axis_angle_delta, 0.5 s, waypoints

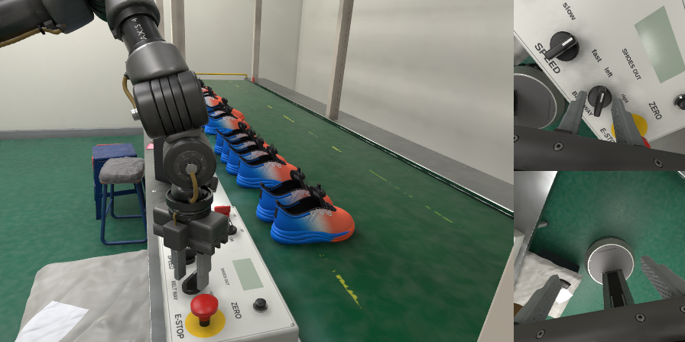R 457 14 1176, 0 0 -100, 0 -100 0, 110. L 459 481 856, 0 0 -100, 100 0 0, 36. Camera 760 104 1236, -42 83 -37, 88 47 5

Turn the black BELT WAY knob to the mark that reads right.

left position: 0.0 0.0 0.0; rotation: -0.07 0.65 0.76 0.1; gripper: 0.0
